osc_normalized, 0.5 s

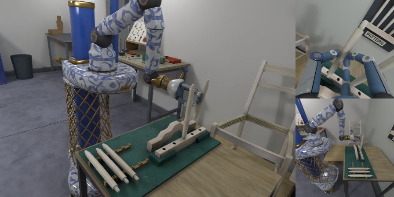R 592 162 192, 95 27 -17, 27 -96 -6, 12, tips 0 -20 145, 5 9 142, -6 9 142. Base. Camera 991 -510 493, -67 63 -39, 66 75 7

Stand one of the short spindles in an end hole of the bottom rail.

[0.082, 0.059, -0.126, -0.008, -0.189, 0.065, 1.00, 0.000, 0.000, 0.000, 0.000, 0.000, 0.000, 0.000, 0.000, 0.000, 0.000, 0.000, 0.000]
